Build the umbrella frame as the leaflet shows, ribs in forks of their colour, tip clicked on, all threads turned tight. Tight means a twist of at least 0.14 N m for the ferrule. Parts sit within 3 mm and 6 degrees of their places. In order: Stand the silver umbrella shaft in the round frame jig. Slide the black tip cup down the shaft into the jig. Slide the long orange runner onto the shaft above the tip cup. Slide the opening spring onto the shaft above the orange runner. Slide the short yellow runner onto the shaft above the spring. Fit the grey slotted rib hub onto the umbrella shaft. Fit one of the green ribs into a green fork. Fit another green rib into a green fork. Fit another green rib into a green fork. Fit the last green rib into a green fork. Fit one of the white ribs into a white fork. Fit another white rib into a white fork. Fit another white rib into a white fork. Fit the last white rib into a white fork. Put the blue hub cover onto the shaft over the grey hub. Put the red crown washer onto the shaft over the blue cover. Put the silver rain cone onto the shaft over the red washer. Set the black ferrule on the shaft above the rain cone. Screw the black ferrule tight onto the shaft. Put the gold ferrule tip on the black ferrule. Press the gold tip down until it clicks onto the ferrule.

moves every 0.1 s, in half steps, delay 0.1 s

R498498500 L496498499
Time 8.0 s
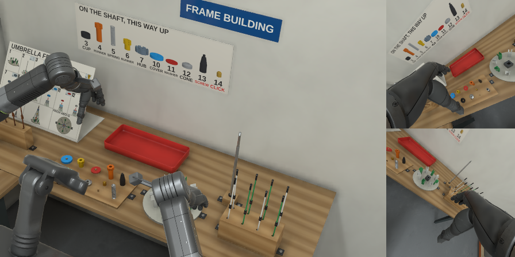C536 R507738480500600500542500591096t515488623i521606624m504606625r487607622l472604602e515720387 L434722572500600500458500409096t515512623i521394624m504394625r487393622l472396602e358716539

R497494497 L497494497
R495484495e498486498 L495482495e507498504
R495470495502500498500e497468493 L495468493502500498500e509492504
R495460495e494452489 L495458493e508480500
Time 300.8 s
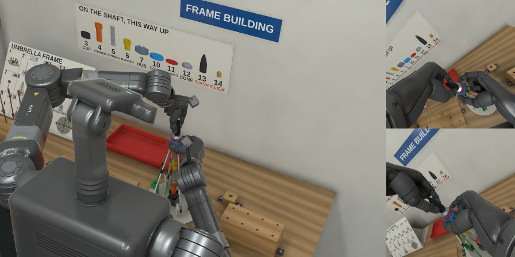C536 R502739563439526575577500563023t515521624i515572625m506545562r489543556l478542551e539765446 L501727563499600498456498410006t515467624i516438625m507455563r490457556l478458551e411683542

hold
L499498496
hold
Lt502489496
Lt501492498i501508498m500500501r500500501l500500501
Lt500502500i500498500m500500502r500501502
Lt500505500i500495500m500500503l500501502
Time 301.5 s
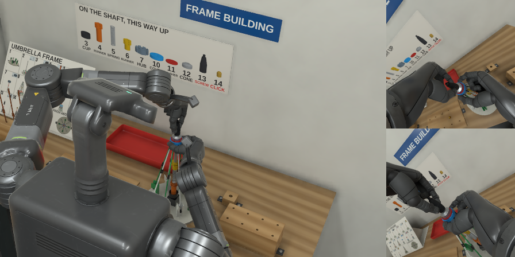C536 R502739563439526575577500563023t515521624i515572625m506545562r489543556l478542551e539765446 L501727563499600498456498410006t515467624i516438625m507455563r490457556l478458551e411683542

Lr500501502
L500498498t501503500m500500502r500500502l501501502
Li499499500m500500502
Lr500500502
Lt501496499i500504499m500500502l500500501
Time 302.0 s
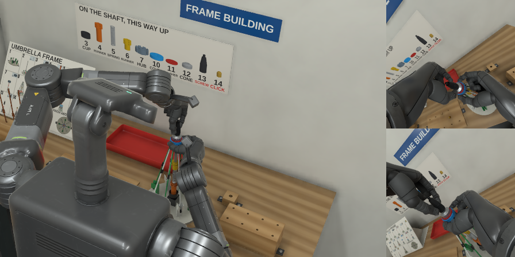C536 R502739563439526575577500563023t515521624i515572625m506545562r489543556l478542551e539765447 L501727563499600498456498410013t515472624i516433625m507455567r490458559l478460554e411683542

Lt501490498i501510498
Lt501486497i502514497l500500501
Lt498488498i502513498
Li502513497m500500501r500500501
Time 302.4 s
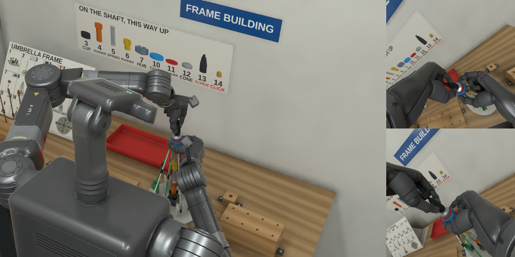C536 R502739563439526575577500563023t515521624i515572625m506545562r489543556l478542551e539765447 L501727563499600498456498410005t516467624i516438625m507455568r490459560l478460555e411683542

Lt497488497i502513496
Li503513496l501500501
Lt497487497i504513496
Lt498486497i504513496
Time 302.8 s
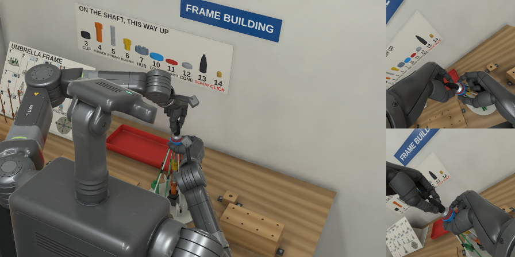C536 R502739563439526575577500563023t515521624i515572625m506545562r489543556l478542551e539765447 L501727563499600498456498410005t513466624i518438625m507455569r490459561l478460555e411682542

Lt499485497i503514496
Lt500485497
Li500514496
Lt497498500i503503499
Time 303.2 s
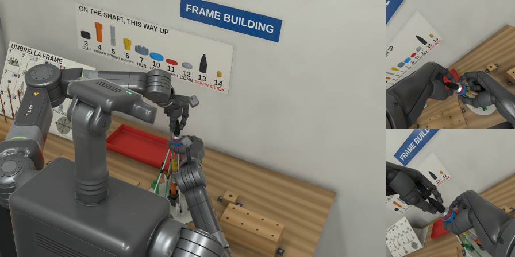C536 R502739563439526575577500563023t515521624i515572625m506545562r489543556l478542551e539765447 L501727563499600498456498410000t506463624i524441626m507455569r490459561l479460556e411682542

Lt496501500i504501499
Lt496502500i505499499
Lt499504500i501497500
Lt505507500i496494500
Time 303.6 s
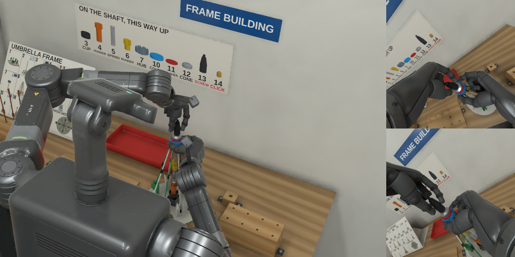C536 R502739563439526575577500563023t515521624i515572625m506545562r489543556l478542551e539765447 L501727563499600498456497410000t501463624i530441625m507455569r490459561l479460556e411683542

Lt511508500i489493500
Lt513506500i487495500
Lt510501500i491499500
Lt505494499i497506499
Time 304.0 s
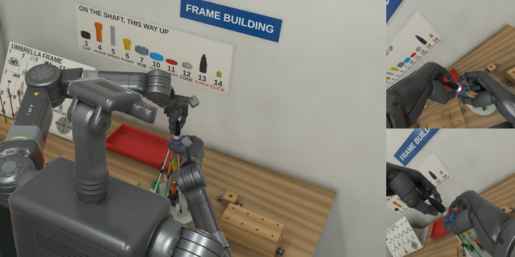C536 R502739563439526575577500563023t515521624i515572625m506545562r489543556l478542551e539765447 L501727563499600498456498410012t513471624i517434625m507455569r490459561l479460556e411683542

Lt502487498i501512498
Lt501486497i502514497
Lt498488497
Lt497489497
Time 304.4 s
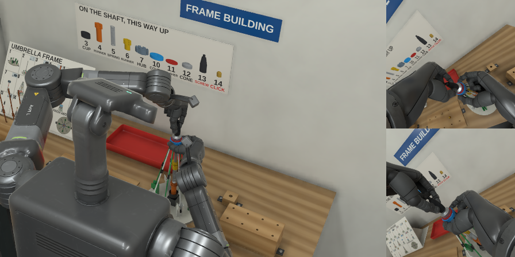C536 R502739563439526575577500563023t515521624i515572625m506545562r489543556l478542551e539765447 L501727563499600498456498410005t516466624i516438625m507455569r490459561l479460556e411682542

Lt497488497i503513496
Lt498487497i504513496
Lt498486497i504514496
Lt499486497i503514496
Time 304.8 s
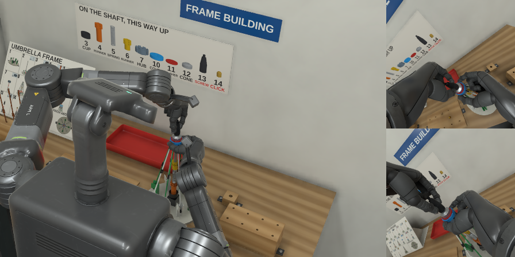C536 R502739563439526575577500563023t515521624i515572625m506545562r489543556l478542551e539765447 L501727563499600498456498410004t512466625i520438625m507455569r490459561l479460556e411682542

Lt500485497i502514496
Lt501485497i500514496
hold
Lt496499500i502502500
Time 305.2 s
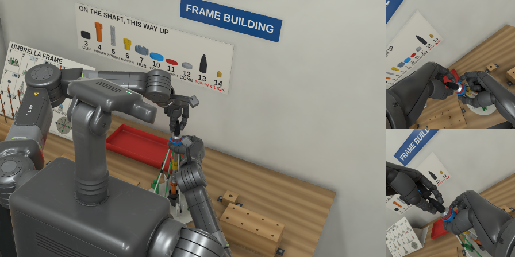C536 R502739563439526575577500563023t515521624i515572625m506545562r489543556l478542551e539765447 L501727563499600498456498410000t505462624i525442626m507455569r490459561l479460556e411682542

Lt495502500i504499499
Lt497503500i504498499
Lt502506500i499495500
Lt509508500i492493500
